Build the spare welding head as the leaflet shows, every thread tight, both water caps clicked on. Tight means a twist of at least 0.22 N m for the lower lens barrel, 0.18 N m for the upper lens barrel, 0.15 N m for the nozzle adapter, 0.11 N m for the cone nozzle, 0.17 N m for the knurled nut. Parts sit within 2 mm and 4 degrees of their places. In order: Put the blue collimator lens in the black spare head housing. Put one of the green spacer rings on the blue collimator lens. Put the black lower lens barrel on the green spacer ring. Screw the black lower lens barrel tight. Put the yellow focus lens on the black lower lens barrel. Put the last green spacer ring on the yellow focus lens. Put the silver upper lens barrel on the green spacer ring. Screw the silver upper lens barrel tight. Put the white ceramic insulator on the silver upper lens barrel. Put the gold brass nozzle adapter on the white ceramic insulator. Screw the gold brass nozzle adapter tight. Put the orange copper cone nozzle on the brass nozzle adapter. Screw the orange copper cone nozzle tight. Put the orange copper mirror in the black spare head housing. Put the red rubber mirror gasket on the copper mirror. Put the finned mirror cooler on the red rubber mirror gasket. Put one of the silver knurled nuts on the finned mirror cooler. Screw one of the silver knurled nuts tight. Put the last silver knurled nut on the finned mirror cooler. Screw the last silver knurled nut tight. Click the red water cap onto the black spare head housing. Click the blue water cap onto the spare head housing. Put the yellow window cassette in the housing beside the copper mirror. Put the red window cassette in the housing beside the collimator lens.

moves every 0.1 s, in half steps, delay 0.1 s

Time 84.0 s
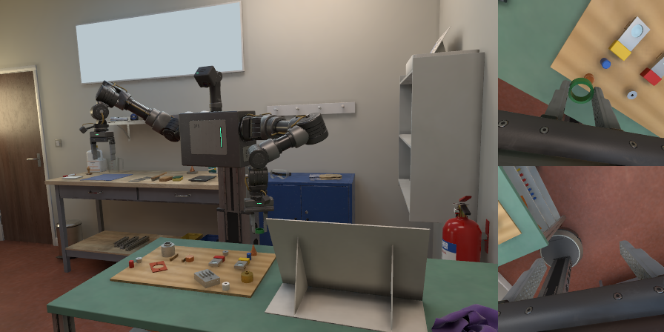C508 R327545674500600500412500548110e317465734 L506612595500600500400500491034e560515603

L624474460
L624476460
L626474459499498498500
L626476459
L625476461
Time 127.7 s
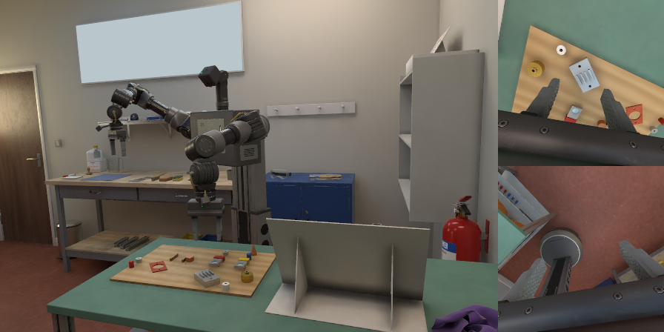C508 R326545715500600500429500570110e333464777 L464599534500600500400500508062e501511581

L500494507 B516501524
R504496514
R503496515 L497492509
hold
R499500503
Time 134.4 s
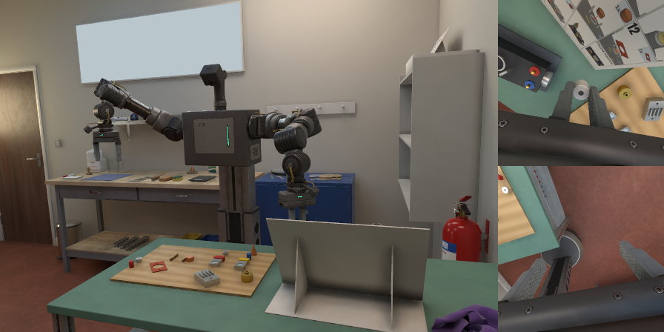C508 R339545657500600500407500538110e322464715 L533595540500600500405500470022e549510597

L500500500
hold
hold
hold
hold
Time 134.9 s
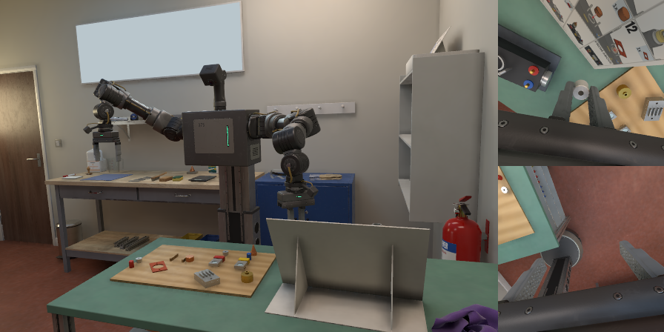C508 R338545658500600500408500538110e321464716 L533595540500600500405500470022e549510597

L512488504
L531480511500498500500e529476512
L566472521500496500500
L595474531500494500500
L618474538500492500500
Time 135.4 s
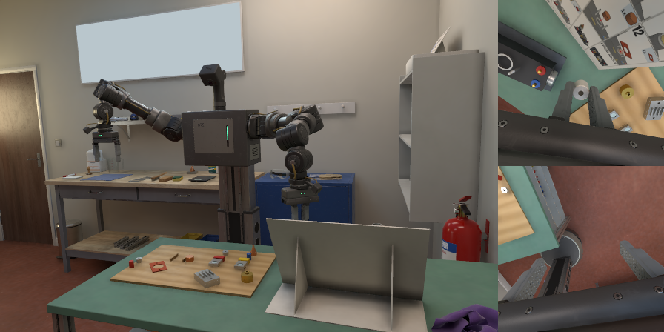C508 R338545658500600500408500538110e321464716 L538592542500600500405500469022e554507599

L627478541501492502500
L632480541500490500500
L630484542500490500500
L630486542502490499500
L630490542502490499500
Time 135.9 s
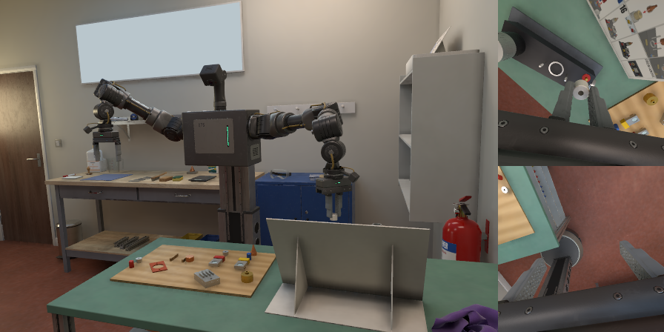C508 R338545658500600500408500538110e321464716 L569587551500600499407499462022e575505610

L629498540502490499500
L623508539499492498500
L608524534499494498500
L585536528499494498500
L551540517
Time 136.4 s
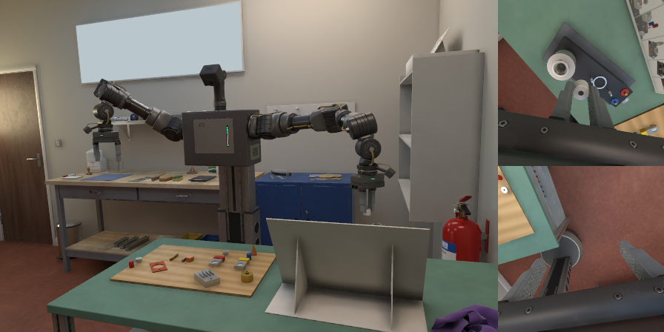C508 R338545658500600500408500538110e321464716 L599587561500600500410499456022e585507618

L524536508
L506522501
hold
L500500500
hold
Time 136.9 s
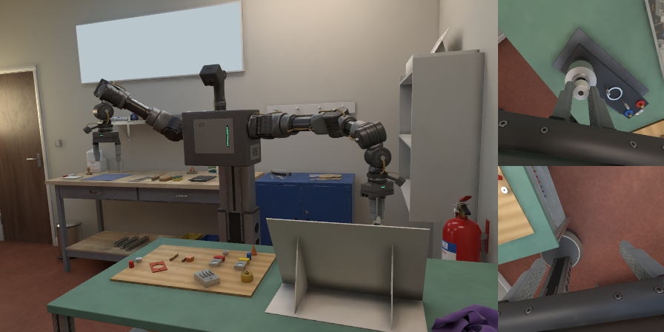C508 R338545658500600500408500538110e321464716 L606595563500600500411500454022e586511619

hold
L500504500
L499508498
L499508498
L500506500
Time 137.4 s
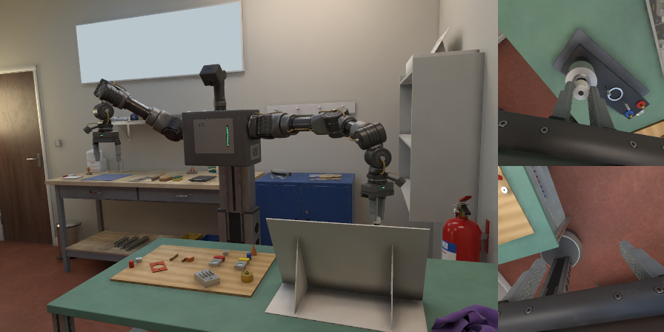C508 R338545658500600500408500538110e321464716 L606595563500600500411500454022e585511619

L500504500
L500504500
L500510500
L500514500
L500512500
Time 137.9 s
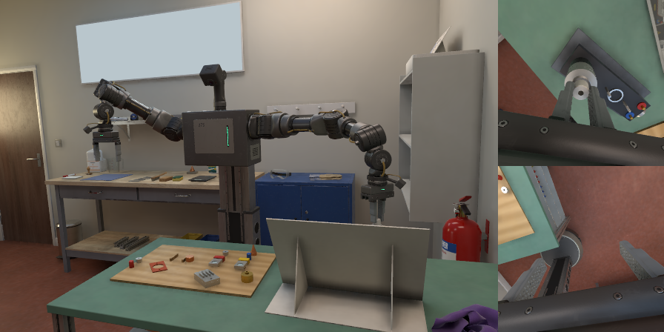C508 R338545658500600500408500538110e321464716 L606597563500600500411500454022e585512618

hold
hold
L500502500500500500511
hold
hold
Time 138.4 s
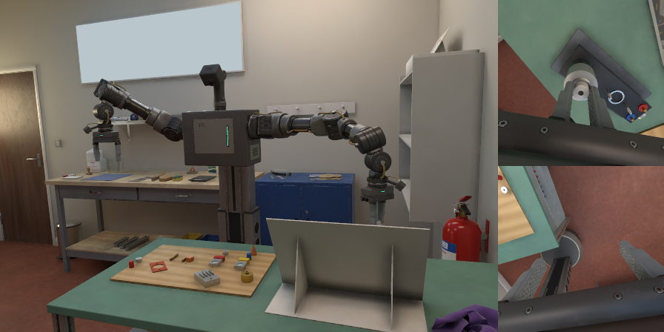C508 R338545658500600500408500538110e321464716 L606598563500600500411500454023e585513618

hold
L498496501
L498482501
L491466501500498500500
L463456495500494500500
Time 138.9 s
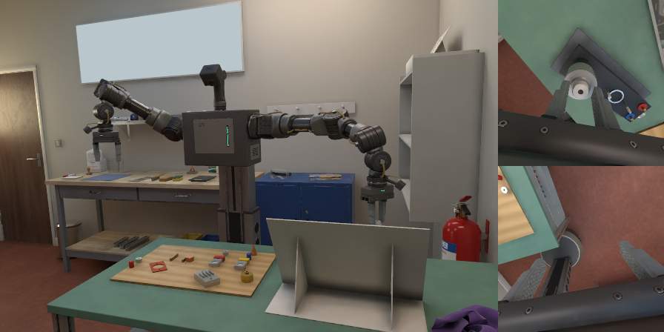C508 R338545658500600500408500538110e321464716 L606597563500600500411500454033e585513618

L430458488500492500500
L397472481500488500500
L379488479500486500506
L368502476501484502500e472484475
L366510478501482502510e462482467
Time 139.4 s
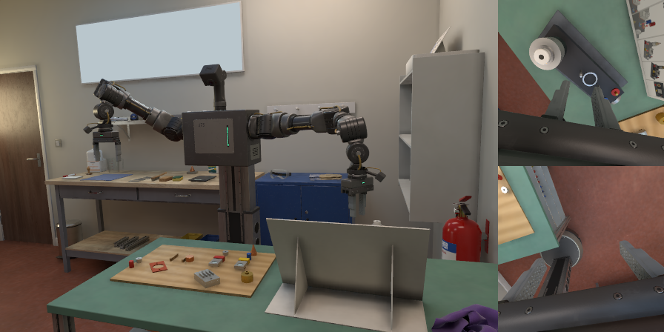C508 R338545658500600500408500538110e321464716 L585590559500600499416500446033e585509619

L366516478501480502500
L367520479500480500504
L366524478500480500500
L369526478500480500505
L369528478501478502500
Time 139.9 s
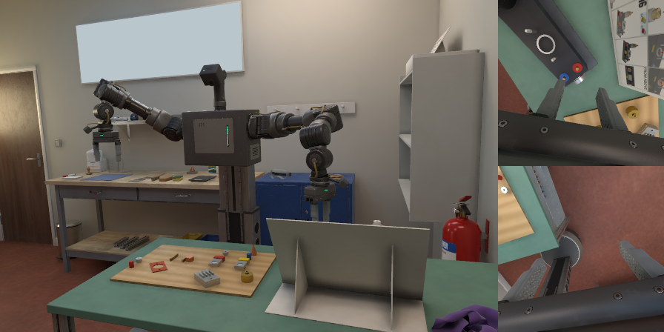C508 R338545658500600500408500538110e321464716 L552594554501600500426500433052e573507609

L368530476499478503500
L370534477498480501500
L372538479500480500500
L374542479500480500500
L374550479500482500500
